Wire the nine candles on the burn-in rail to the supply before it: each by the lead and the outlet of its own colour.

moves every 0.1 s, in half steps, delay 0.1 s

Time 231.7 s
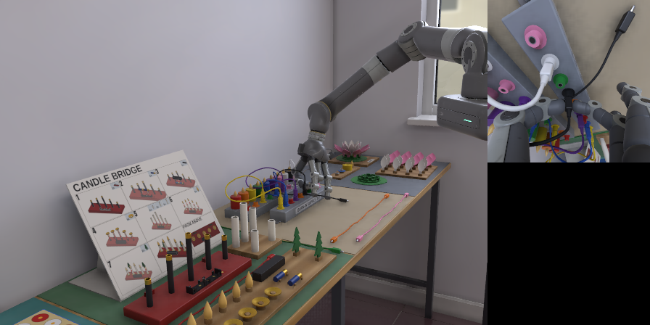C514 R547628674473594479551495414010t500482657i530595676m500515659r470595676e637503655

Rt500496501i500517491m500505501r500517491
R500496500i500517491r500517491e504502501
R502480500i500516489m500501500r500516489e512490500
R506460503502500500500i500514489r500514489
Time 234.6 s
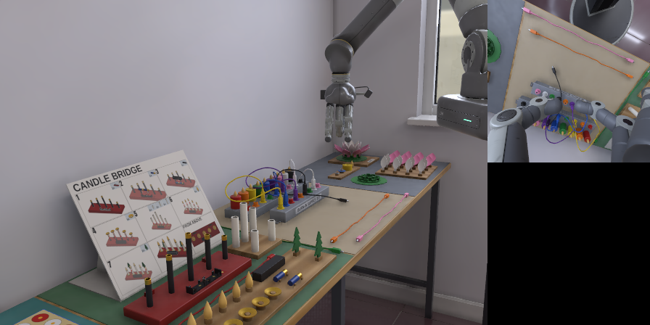C514 R576577657500600500475500403019t500477658i530625657m500520660r470625657e642442626

R500506498502504500500
R501506496502504498500e487496492
R499506496502506498500e482494489
R497506495502508500500e483494491
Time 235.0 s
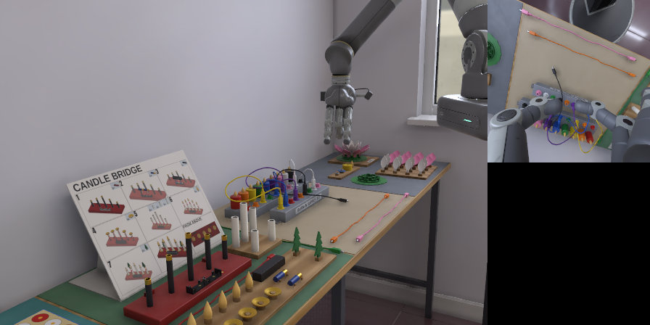C514 R575579656500600501472502404019t500477658i530625657m500520660r470625657e641442625

R499510496502510500500e483494491
R499510496504510501500e479494490
R499510496504512501500e480492488
R499508496506512501500e478492486
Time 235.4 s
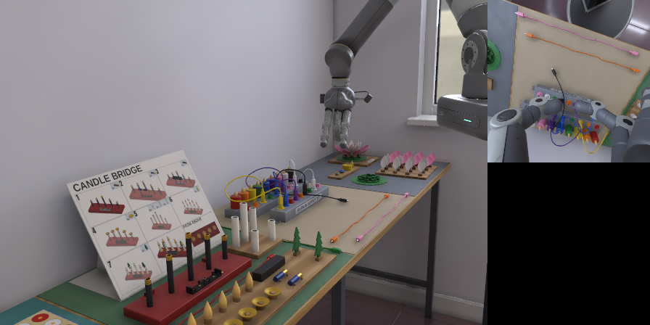C514 R575581655500600504464503407019t500477658i530625657m500520660r470625657e637440623

R498508498506512501500e476492484
R498508498506514501500e475492482
R498508500506516501500e475492482
R500508502508518503500e473490479
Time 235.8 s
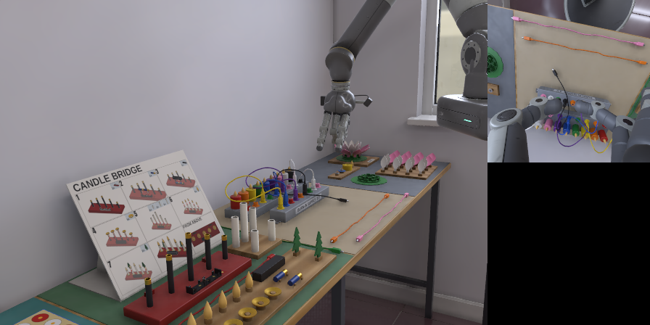C514 R575583655500600508454507411019t500477658i530625657m500520660r470625657e631438620

R501506504510518504500e473488477
R503506509511518506500
R507506517511520506500e474490475
R512506524511520508500e472492473
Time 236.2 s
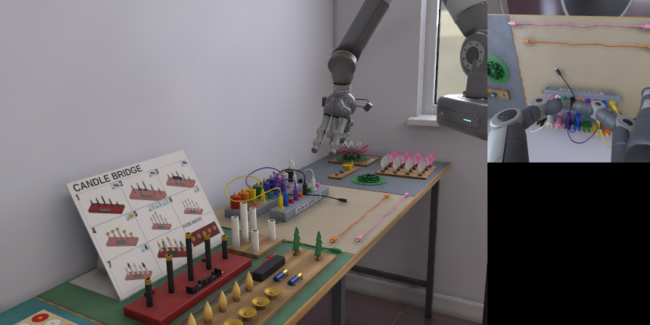C514 R575584657498599515442511420019t500477658i530625657m500520660r470625657e626436615

R515506531513518508500e477494478
R524506541515516509500
R530504548515512509500
R536506551515508509500
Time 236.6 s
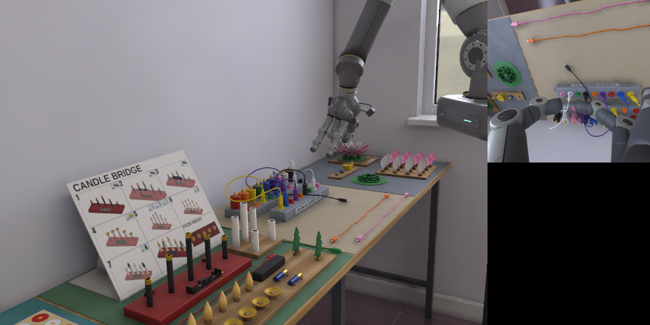C514 R579586665495597525431514429019t500477658i530625657m500520660r470625657e621435611

R542506552515506509500
R548506551513504508500
R552504549511502506500
R557502544509502506500
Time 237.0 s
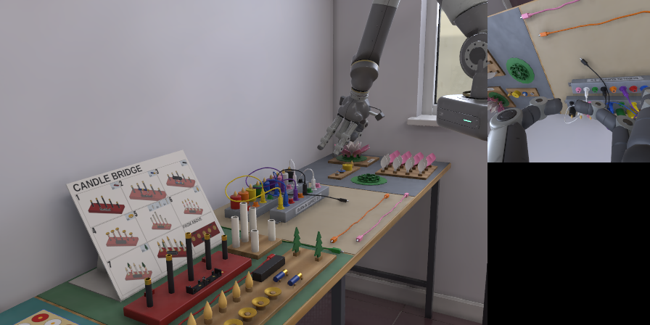C514 R589587677490593535427516434019t500477658i530625657m500520660r470625657e618436610

R557500536507500507500e480506497
R554500527505498507500e472508495
R546502516501498506500e470512497
R537502508497496508500e468514497
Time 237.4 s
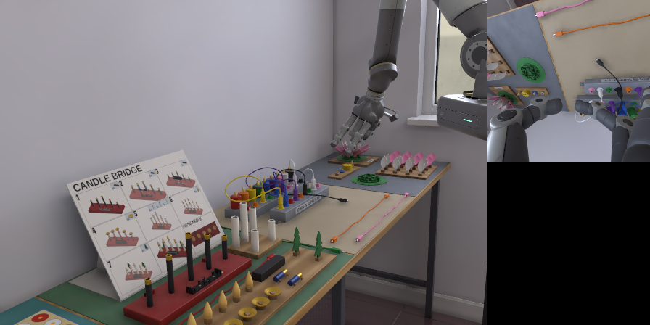C514 R601587684485591538426515434019t500477658i530625657m500520660r470625657e615437610

R525504496493494507500e460518495
R511508486491492507500e452522494
R496508477489488506500e443528488
R485508471485486506500e438532483
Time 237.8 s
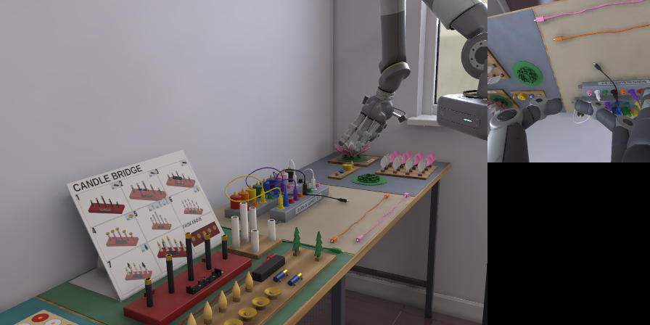C514 R605589682477592532429507429019t500477658i530625657m500520660r470624657e606441609

R477506466483486503500e437534479
R476504463484486501500e435536475
R474500461484486499500e434536469
R476496459482486497500e437538465
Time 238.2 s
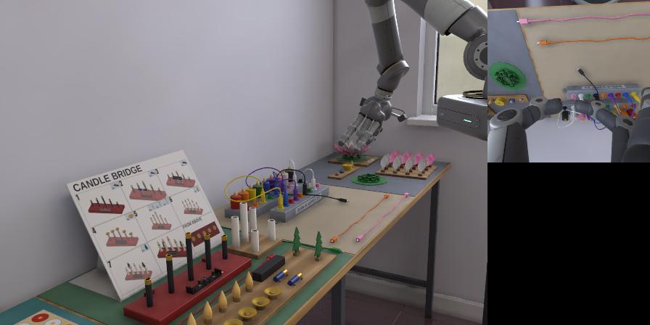C514 R600590674473595517438496422019t500477658i530625657m500520660r470624657e592449605

R481494458483486493500e438540461
R484490461485486491500e440544457
R486486465485488491500e441548455
R487486469486490489500e443554456
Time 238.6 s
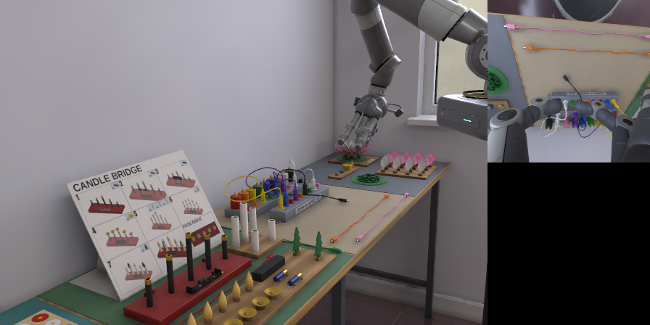C514 R596588665477597503446489417019t500477658i530625657m500520660r470624657e578457596

R486486477490490490500e447558456
R486486485493492491500e452558459
R488488490495494493500e458558462
R485490495499494494500e465558468
